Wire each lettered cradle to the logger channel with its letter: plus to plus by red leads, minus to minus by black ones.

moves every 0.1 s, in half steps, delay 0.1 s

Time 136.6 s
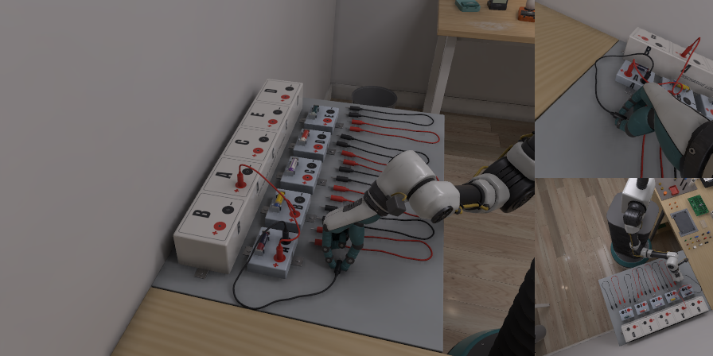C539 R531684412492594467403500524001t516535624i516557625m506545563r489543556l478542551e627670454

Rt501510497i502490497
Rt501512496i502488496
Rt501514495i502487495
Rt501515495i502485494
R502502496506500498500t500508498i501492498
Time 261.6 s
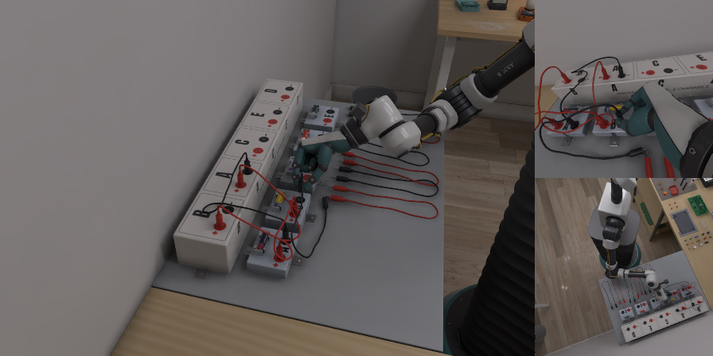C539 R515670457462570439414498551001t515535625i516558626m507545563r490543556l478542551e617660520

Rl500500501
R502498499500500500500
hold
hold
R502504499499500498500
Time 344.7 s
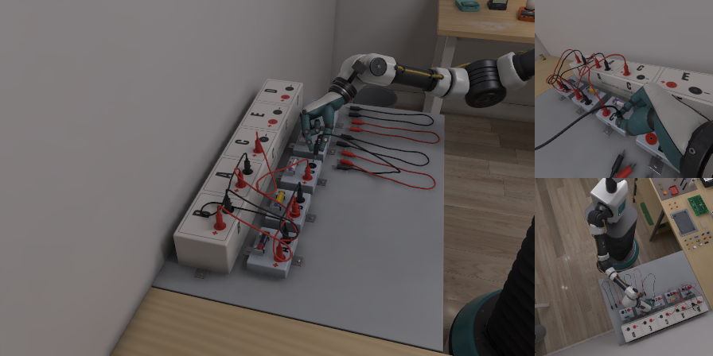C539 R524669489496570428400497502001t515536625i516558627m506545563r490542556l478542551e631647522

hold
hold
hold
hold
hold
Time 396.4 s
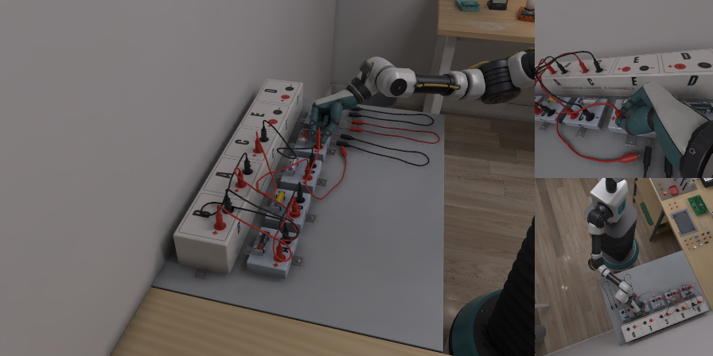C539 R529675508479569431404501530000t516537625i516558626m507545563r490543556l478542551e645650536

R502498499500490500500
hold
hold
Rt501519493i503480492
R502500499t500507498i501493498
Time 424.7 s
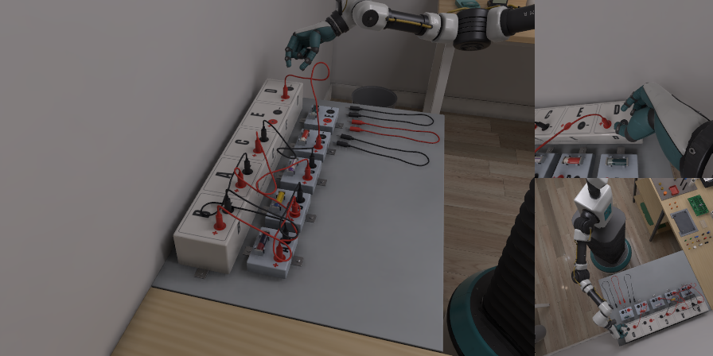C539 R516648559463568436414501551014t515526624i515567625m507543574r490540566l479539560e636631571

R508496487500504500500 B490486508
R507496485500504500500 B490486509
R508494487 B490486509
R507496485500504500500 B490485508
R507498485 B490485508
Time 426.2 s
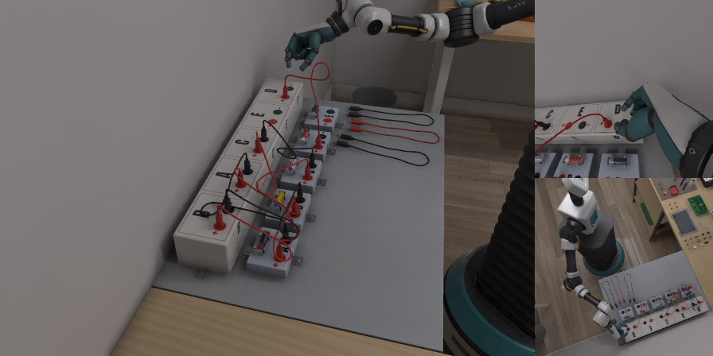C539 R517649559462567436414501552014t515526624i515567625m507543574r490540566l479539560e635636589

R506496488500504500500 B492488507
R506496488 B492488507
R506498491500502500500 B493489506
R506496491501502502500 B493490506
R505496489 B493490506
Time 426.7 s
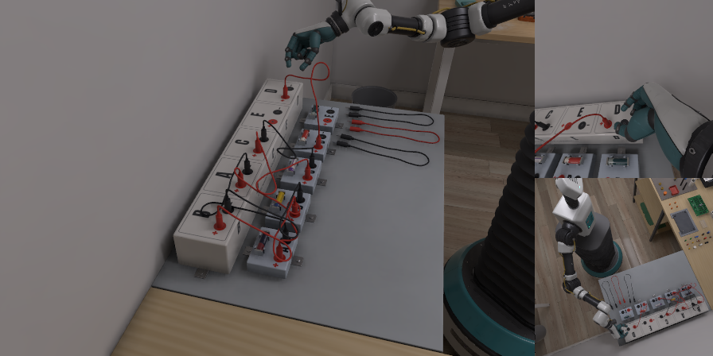C539 R517649559462568437414501551014t515526624i515567625m507543574r490540566l479539560e634638593

R506494491500502500500 B493491506
R505494494 B494492505
R506496491500502500500 B495492505
R504496492500502500500 B495492504
R504498492500502500500 B495493504
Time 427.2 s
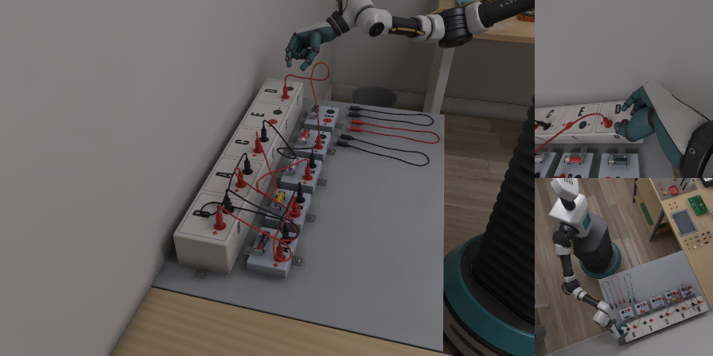C539 R517649559463568436414501551014t515526624i515567625m507543574r490540566l479539560e633639595

R504496495500502500500 B496494503
R505494494 B497494503
R504494495 B497495503
R504498495500502500500 B497496503
B497497502
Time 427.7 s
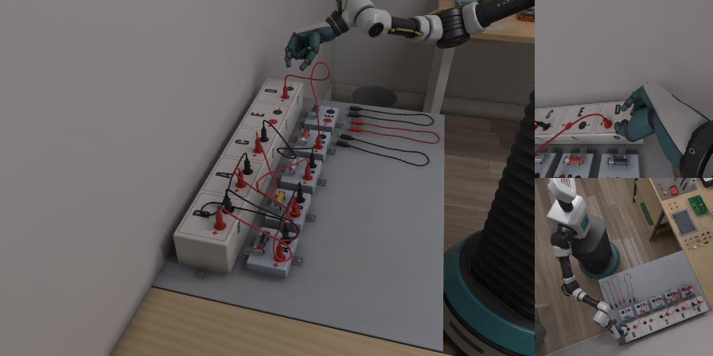C539 R516649559463568436414501552014t515526624i515567625m507543574r490540566l479539560e632640597

R505494496 B498497501
B499498501
hold
R503498498
hold
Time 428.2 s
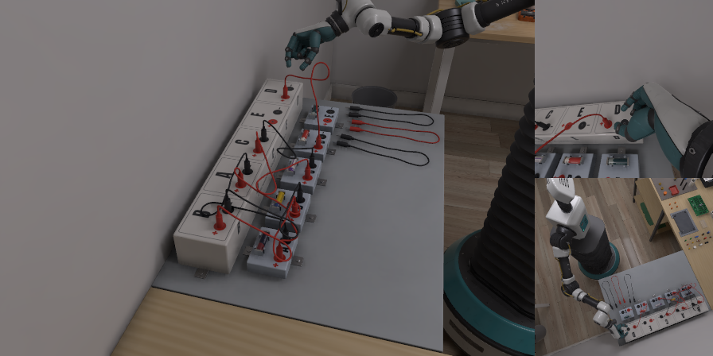C539 R517648559463568437414501552014t515526624i515567625m507543574r490540566l479539560e632640597

hold
hold
R507496493510494503500
R514498482519486506500
R523500466533476511500
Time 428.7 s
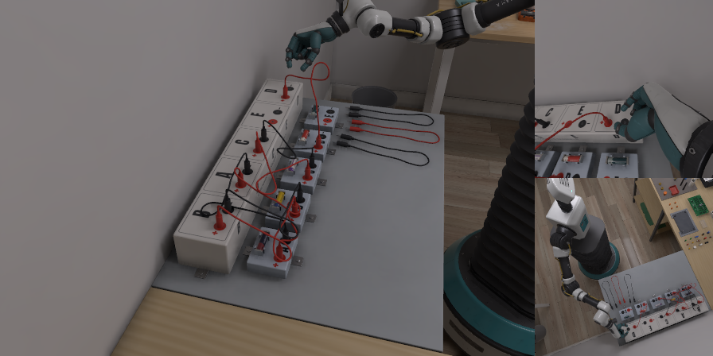C539 R518649557465572441411494546014t515526624i515567625m507543574r490540566l479539560e632641597

R530502456542468514500
R534500451549462517500
R535502450552460517500
R535502453551462515500
R535504453551462515500
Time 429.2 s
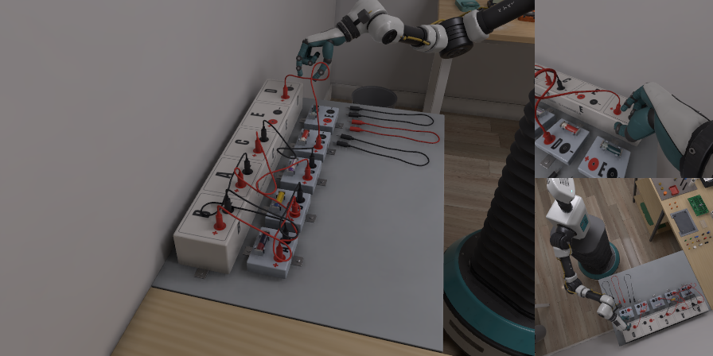C539 R526651546469588463405471510014t515526624i515567625m507543574r490540566l479539560e634647590

R534504451551462515500
R535506450551462515500
R535506450549462517500
R537508452552460517500
R537510452552462517500
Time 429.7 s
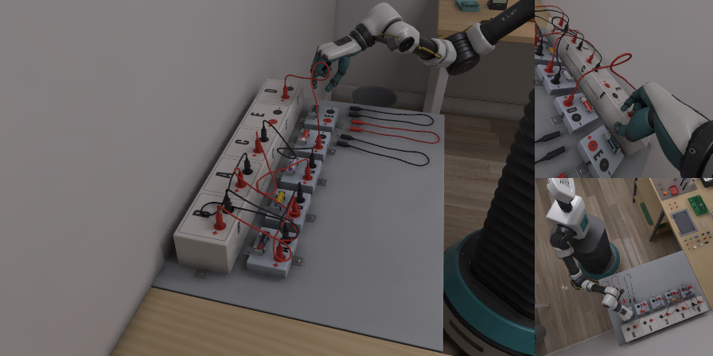C539 R534654535464593493414464463014t515526624i515567625m507543574r490540566l479539560e636654578

R538516450551462515500
R538524450551462515500
R537530452551460515500
R538542453551462515500
R536552454551462515500
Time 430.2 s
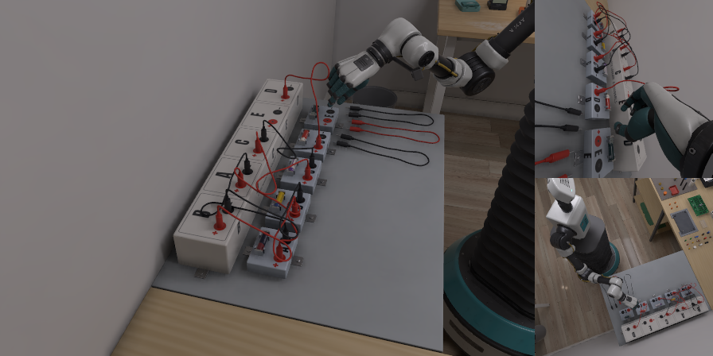C539 R543663522447582521441482421014t515526624i515567625m507543574r490540566l479539560e644663562

R534558458545466515500
R528556467537472513500
R519550479526480509500
R513542488515488504500
R506528495
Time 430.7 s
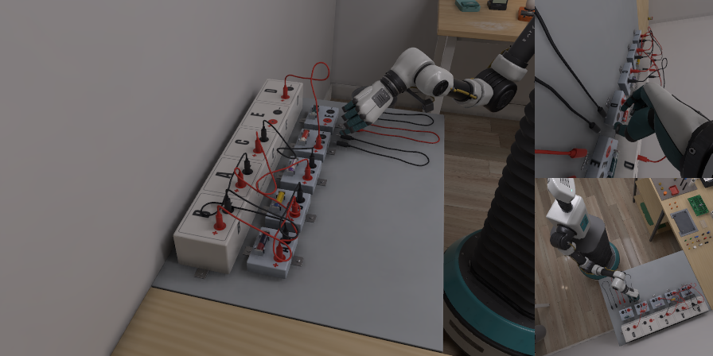C539 R548675516436571529458499409014t515526624i515567625m507543574r490540566l479539560e654668553

R503516498501498502500
R502506499
hold
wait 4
R500496500
hold
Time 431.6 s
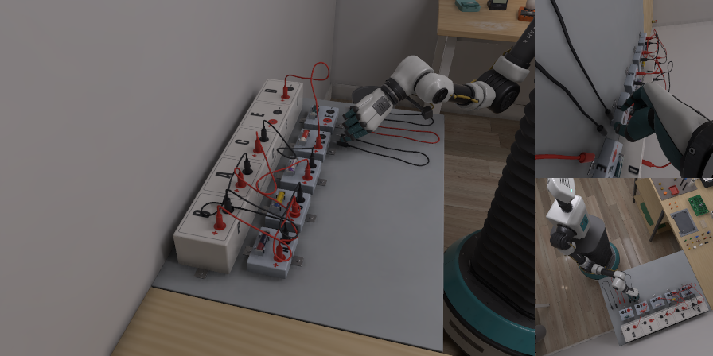C539 R548678516436571529459500409014t515526624i515567625m507543574r490540566l479539560e655668553

hold
hold
R499508498
R498518497500502500500
R499524498
R500522497
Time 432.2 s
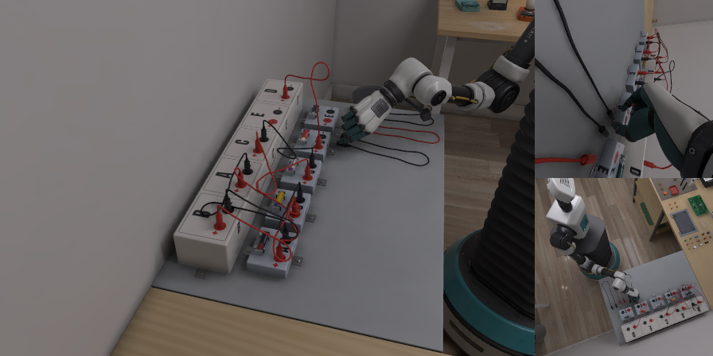C539 R547680516436571530458500409014t515526624i515567625m507543574r490540566l479539560e656668553

R502520499
R502514499
R503506500
hold
R503500500502500499500t501508499i501492498l500500499
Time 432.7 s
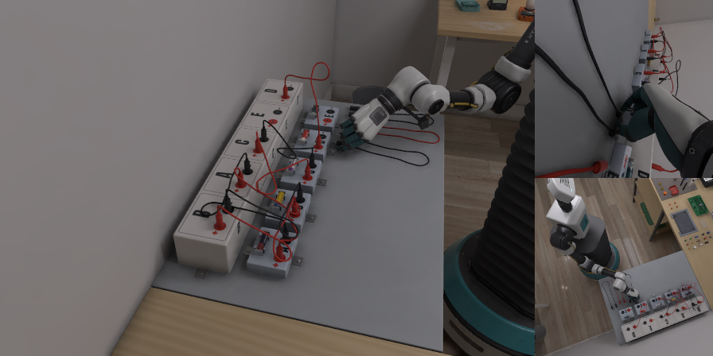C539 R547685516436571530458500409014t514527624i515567625m507543574r490540566l479539560e657669553

Rt502519495i503480494m500500497r500500497l500500497
Rt504528490i505471489l501500497
Rt503520493i504480493m500500497r500500497
R503504500t501510497i501489497m500500497r500500497l501501498
R504508499t501509498i499491497m500500497l501500498
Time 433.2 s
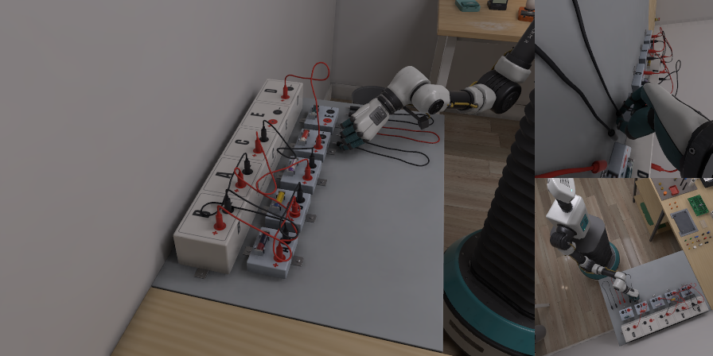C539 R546684516435570530458500409000t515535622i519557623m507544570r490540562l479540556e656669553

Rt502510497m500500497r500500497l500500498
Rt503514496i502489497m500500497r500500497l500500498
hold
Rm500500497r500501497l500501498
hold
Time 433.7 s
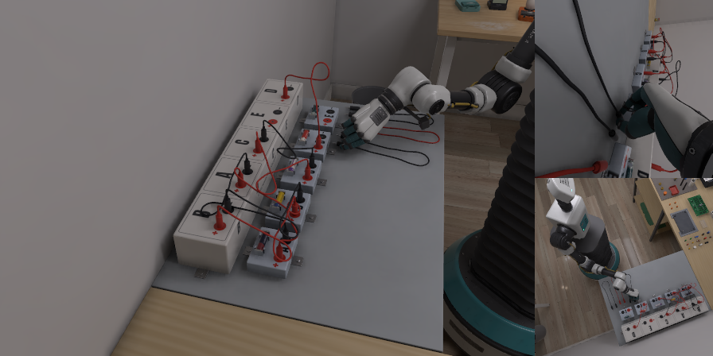C539 R547684516435570530458500409000t515535623i517557624m507544565r490541558l479540553e657669553

hold
Rm500501498r500501499l500501498
hold
hold
Ri501489496r499501499
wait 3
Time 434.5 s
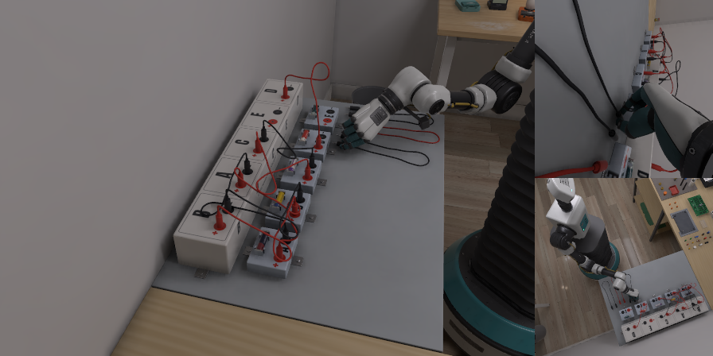C539 R547684516436570530458500409001t514535623i516557624m507545563r490542556l478542551e657669553

R501496502
R501484502499500498500
R498464504486500495500
R495446506473502493500t502508497i501493497r500501500
R493446510458504486500t502504499i500497499
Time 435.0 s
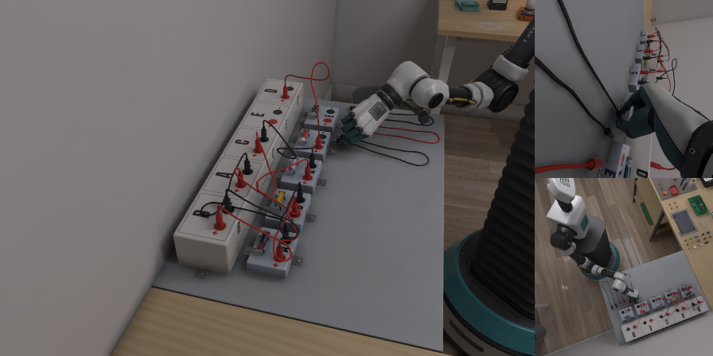C539 R546678516439577521457490410001t516535623i516558624m507545563r490543556l478542551e653668557

R492456513446506480500
R491466514439510477500
R491472514439512477500t501507498i501493498
R491478514440516479500t500505498i501495498
R491482514442522478500t500505499
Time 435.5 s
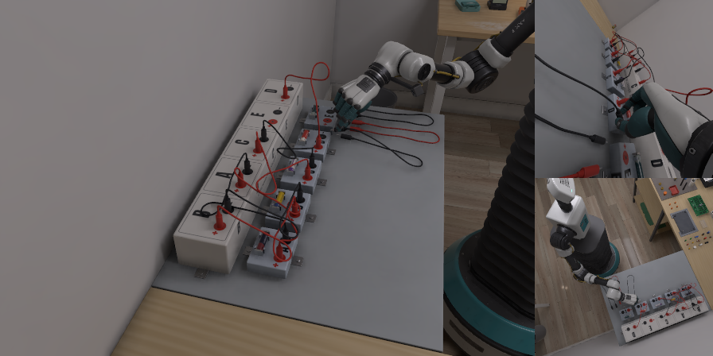C539 R544672519454588486445459427001t517535623i516558625m507545563r490543556l478542551e647662577

R489488513444526476500l500500501
R489490513445528475500
R489492513447530474500
R492494513451534473500
R493494510456536473500
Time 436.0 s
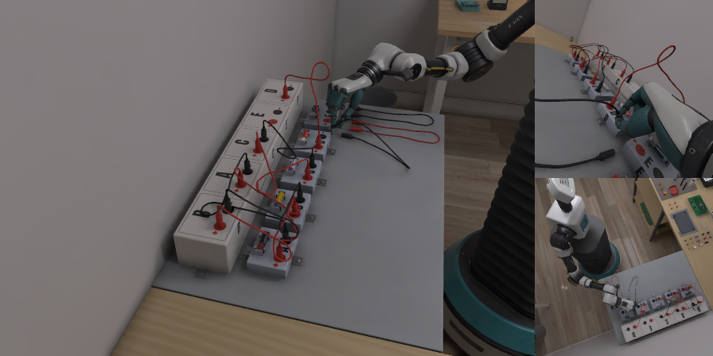C539 R541670521466582455420449468002t516535624i516558624m507545563r490543556l478542551e648660584

R493494510456538470500
R493494510459540470500
R493494510462544468500
R493494507467546467500
R493492507468548466500t500507498i501494499
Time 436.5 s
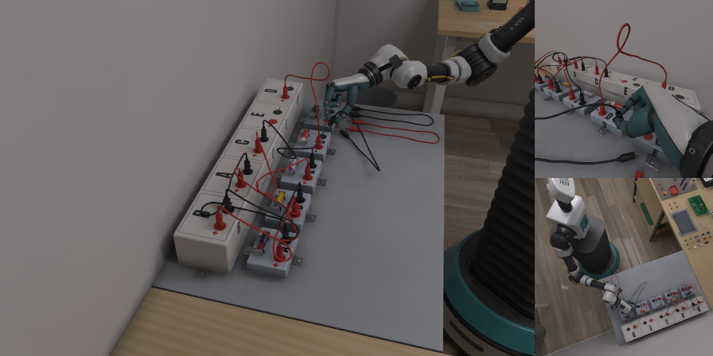C539 R538669523467572439406474521002t516535624i516558624m507545563r490543556l478542551e649663580

R491494504472548464500t499506498i500495499
R488494501474546464500t500507498i501493498
R482498488483536473500t500509497i501491497l501500500
R479502478492522481500t501507498i501493498
R482502476496510491500t501505498i501495498
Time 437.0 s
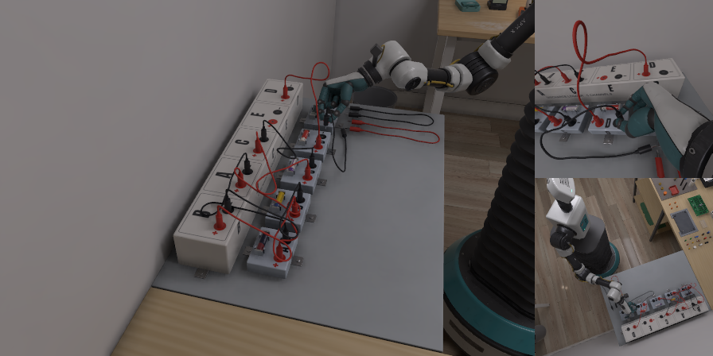C539 R534669522464569437414501551001t515535624i516558625m507545563r490543556l478542551e645663567

R490498483
hold
hold
hold
R503506500497500507500
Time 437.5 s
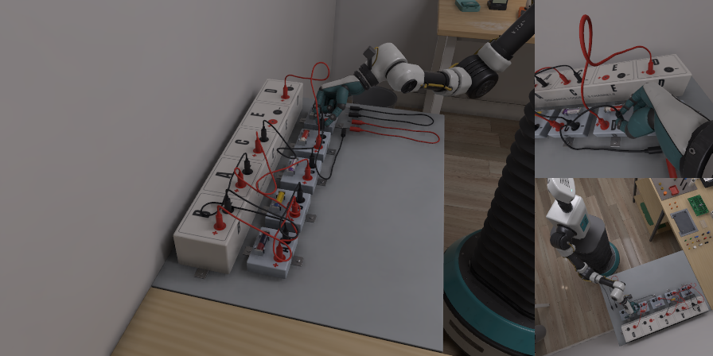C539 R532669520464569437414502552001t515535623i516558624m507545563r490543556l478542551e643662563

R506514501494500512500
R507516500495500511500t501507499i501494499
R504506499t500506499
R503504500
R503502500i501493498
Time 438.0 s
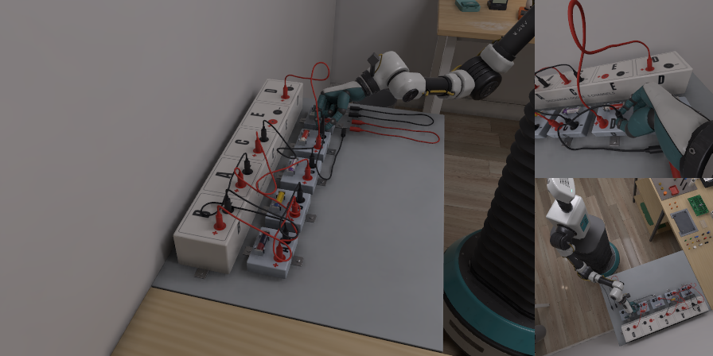C539 R533673520460565436414499552001t515535624i516558625m507545563r490543556l478542551e647664565

hold
hold
hold
R500502500500484500500t501509497i501491497
R497502502500470500500t501510497i501490497
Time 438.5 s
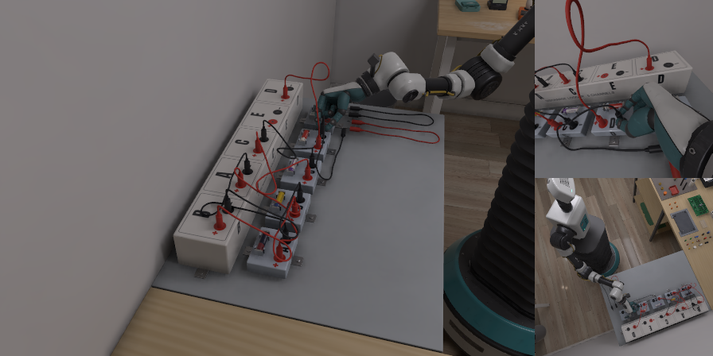C539 R533673520465565433411499546001t515535624i516558625m507545563r490543556l478542551e646664566

R496502505500462500500t501512496i501488496
R498502504500466500500t501514495i502486494
R503502500500492500500t501517494i503484493
R506502495500520500500t501519493i503482492
R510500493500534500500t501521492i504480491
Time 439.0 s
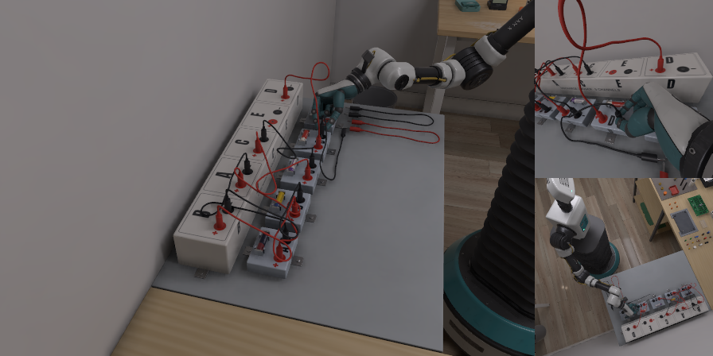C539 R533674520472565430407499536000t516536624i516557625m507545563r490543556l478542551e644662571

R510502493500534500500t501522491i504479491
R503502498501510502500
R500502500500486500500
R501500502500496500500t501513495i502487494l500500499
R506496498500518500500t502510497i502490496
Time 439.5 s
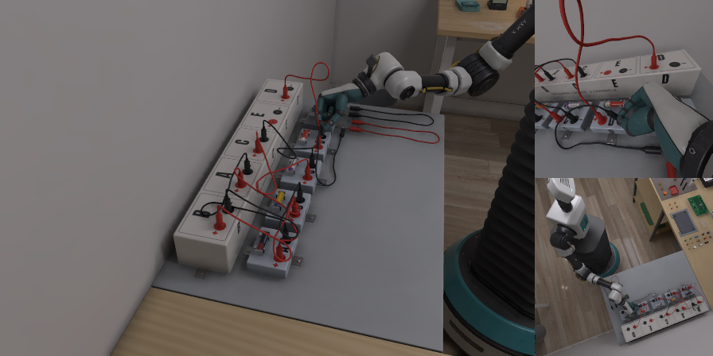C539 R533675521464565433411499546000t515542622i517551623m507545563r490543556l478542551e646663569

R508496494500520500500t500498503i500503503m499499511r500497510l501497508
Rt500499502l501497509
Rt500501502i500500502
Rt500503499i500496499
Rt501513495i502486494m500500499r500500498l500501499
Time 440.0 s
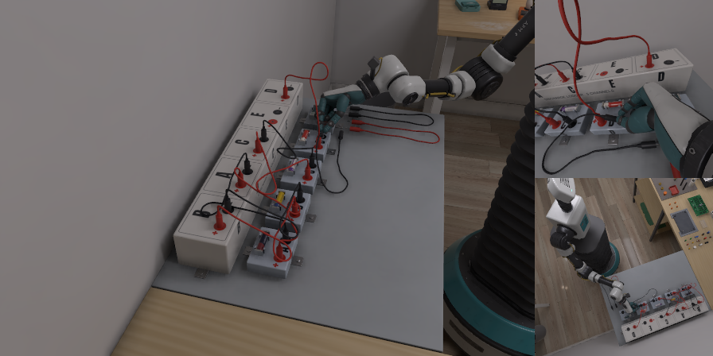C539 R533675520460565436414499552000t515541625i517554626m506544574r490540566l479539559e647664565

Rt502522491i504477490m500500497r500500497l501500497
Rt502520492i503480491l501501497
Rt502515494i503485494r500500498
Rt502505497i501494497r501500500l501500500
Rt500491500i497507500m500500502r500500502l500500502
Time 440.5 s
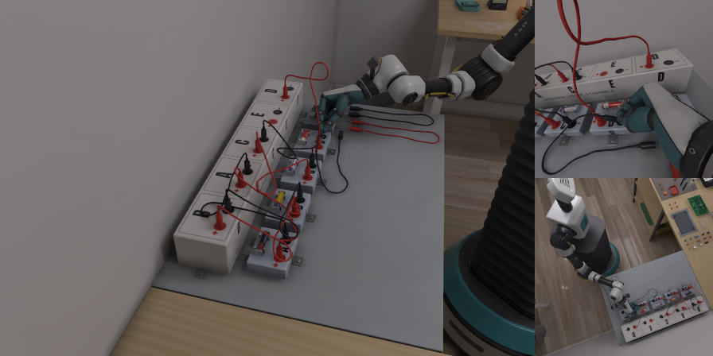C539 R533675520460565436414499552000t515543623i523550625m506544571r490540563l479540557e647664565

Rt500483501i494516501m500500503
Rt500485501i497515501r500500502l500500502
Ri498510500r500500502
Rt500497500r500500501l500500501
hold
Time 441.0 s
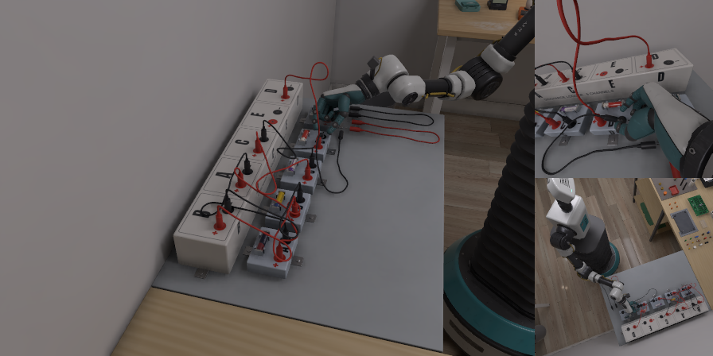C539 R533675520460565436414499552013t515527624i516566625m506544574r490540566l479539559e647664565

Ri499501500
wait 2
R503492500t500501500
R502484499
R502472496
R503466493
R501476494
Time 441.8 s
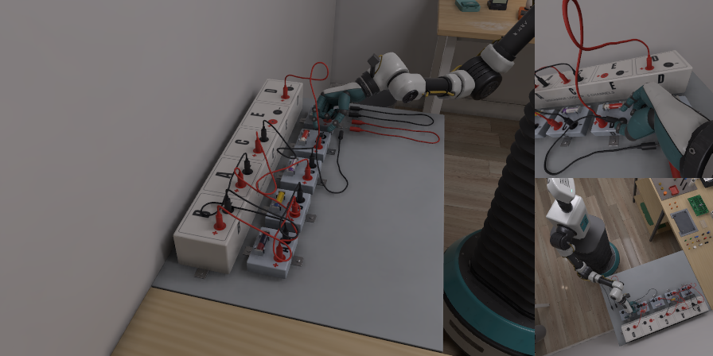C539 R533671520460565436414499552012t515528624i515567626m506544574r490540566l479539559e646664565

R502488496
hold
hold
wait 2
R509486509t500499500i500501500
R513474518
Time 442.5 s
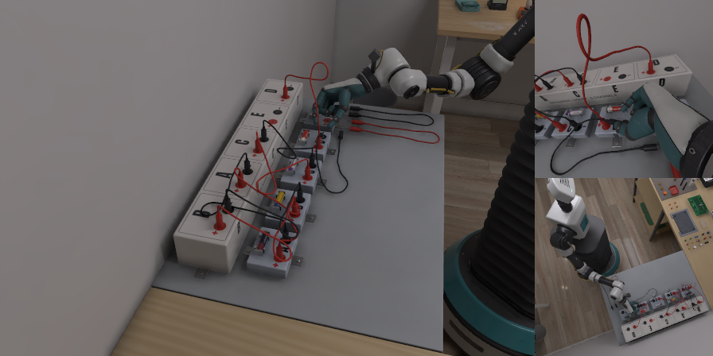C539 R533669520460565436414499552012t515528624i515567626m506544574r490540566l479539559e646664565

R521458532
R526450540
R530442545
R530444542
R520462525
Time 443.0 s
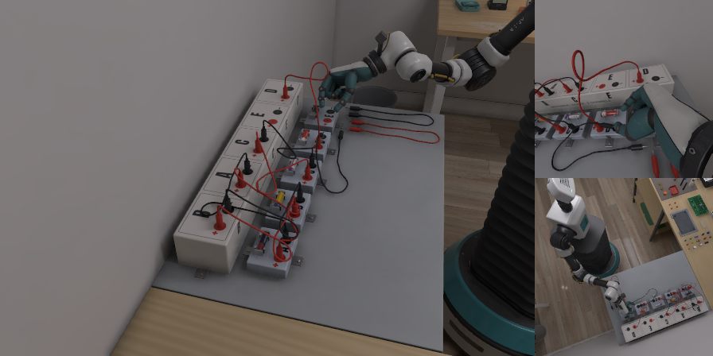C539 R539657530460565436414499552013t515527624i515567626m506544574r490540566l479539559e646661581

R509484509
hold
hold
hold
R501496494508498497500
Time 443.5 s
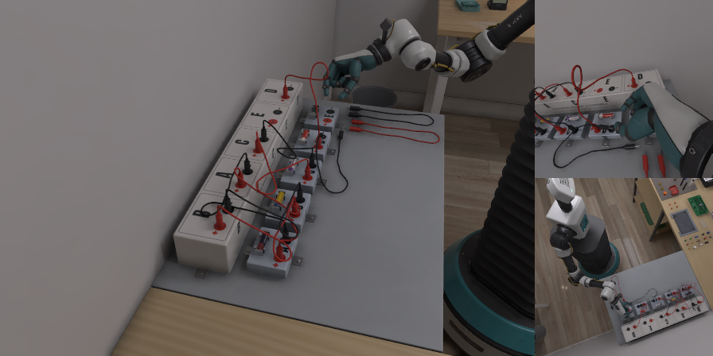C539 R540656531460565436414499552013t515527624i515567626m506544574r490540566l479539559e646660583

R496494488517496493500t501507499i501494499m500500499r500500499l500500499
R489492478531492488500t501500500i500501500m500500501r500501500l500499500
R485494469546488482500t501509498i501492498m500500499r500500499l500500499
R483498463554484479500t500498501i499503501m500500501r500500501l500500501
R484502460554484479500
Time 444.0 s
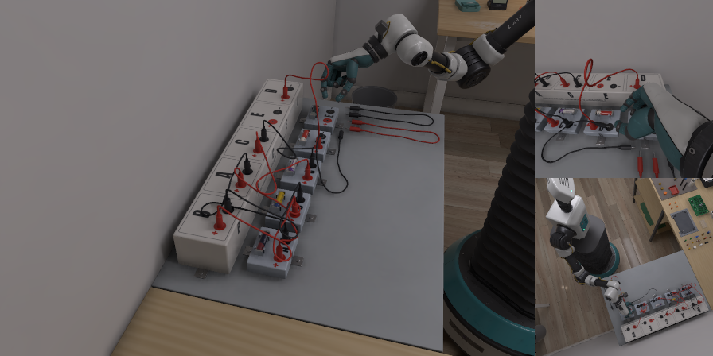C539 R537656526474586456410495543005t516533623i516563625m506544574r490540565l478539559e637658563

R484506460554484479500
R484512460554486479500
R485528462554486479500
R486544461552486477500
R486554463546486482500
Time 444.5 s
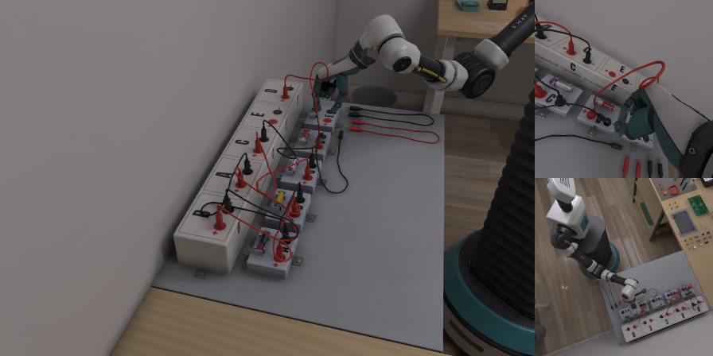C539 R534662518495600495405497530012t515529625i515567626m506544574r490540566l478539560e629646536

R487552468537490486500i500499500
R492546476523492491500
R497530485510496497500
R501518494
R503508500501500502500
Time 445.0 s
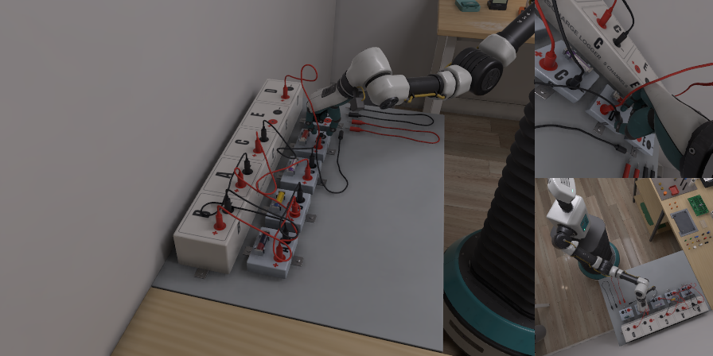C539 R531674513504598518403500522011t515528625i515566626m506544574r490540566l478539560e627640527

hold
hold
hold
hold
Rt500506500i500493500
hold
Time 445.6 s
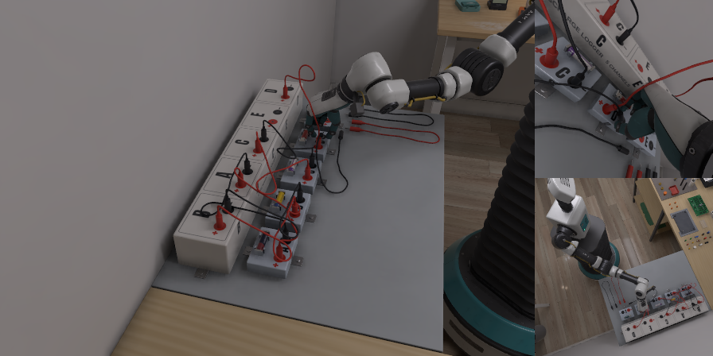C539 R531675513504598518403500522010t515529625i515565626m506544574r490540566l478539560e627640528

Rt500506500i501492500
Rt500506500i501492500
Rt500503500i501495500
Rt500507498i501491497m500500499r500500499l501500499
R503496500t501513495i502485494m500500497r500500497l501500497
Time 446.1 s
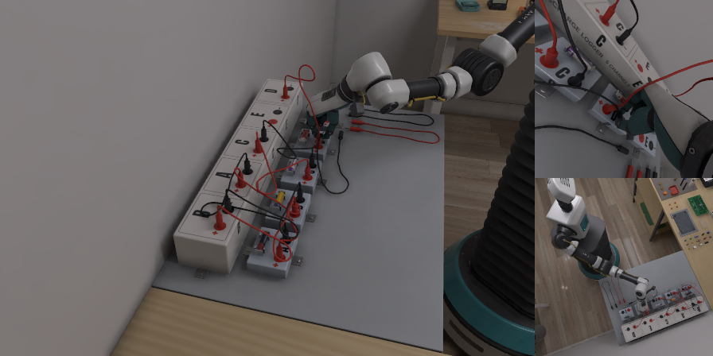C539 R531675513504598518403500522002t515534625i516558627m506544574r490540566l478539560e627640528

Rt502520492i503483492
Rt503521492i503485492m500500497r500500497
Rt503519493i503483492m500500497r500500497l501500497
Rt502516494m500500497r500500497
Rm500500497r500500497
